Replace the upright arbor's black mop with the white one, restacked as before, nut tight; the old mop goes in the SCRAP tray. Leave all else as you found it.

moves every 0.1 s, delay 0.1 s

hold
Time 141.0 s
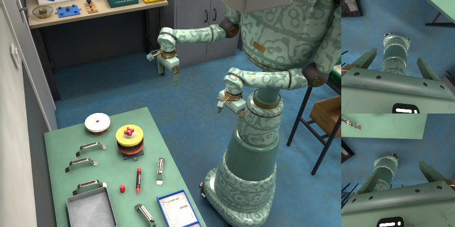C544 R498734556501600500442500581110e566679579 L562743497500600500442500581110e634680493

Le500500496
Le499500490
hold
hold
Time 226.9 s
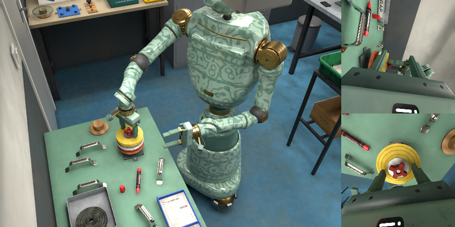C544 R453772506500600500425500566070e462727577 L492766486407500463500400500060e609773537

R516452520
R523459530
R522469529501500499500
R517479521
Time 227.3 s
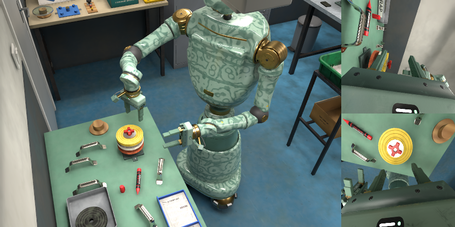C544 R461752517499600499425500566070e452717586 L492765487407500463500400500060e609773537

R509489511
R503496504
hold
hold
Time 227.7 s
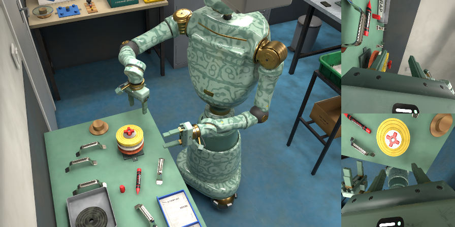C544 R463749520500600500425500566070e450714587 L492766486407500463500400500060e609773537

hold
hold
hold
hold
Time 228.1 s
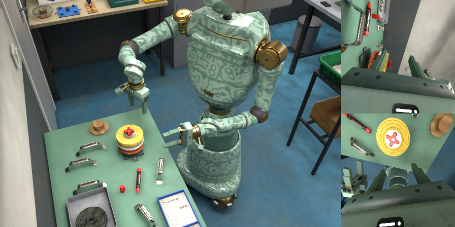C544 R463749520500600500425500566070e450714587 L492766486407500463500400500060e609773537

hold
hold
hold
hold
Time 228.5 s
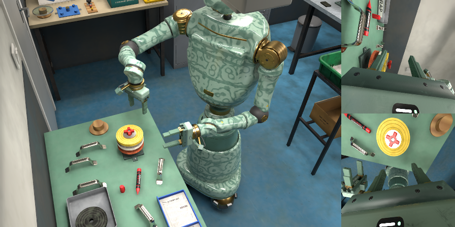C544 R463749520500600500425500566070e450714587 L492766486407500463500400500060e609773537

done
